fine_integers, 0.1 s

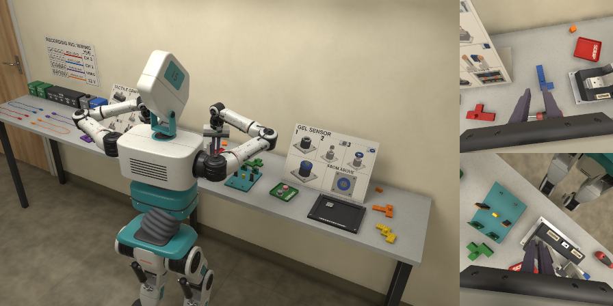R 428 -78 120, 1 4 -100, -38 92 4, 8. L 460 259 148, 43 -6 -90, -12 -99 0, 30. Base. Camera -1180 -765 1178, 80 30 -51, 36 -93 2
42780,-7767,12039,-6126,30625,623,787,45952,25939,14776,30238,-1871,6970,3048,0,0,0

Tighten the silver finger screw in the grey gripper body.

42771,-7764,12045,1356,31345,774,0,45964,25913,14798,30238,-1872,6967,3048,2,-1,0
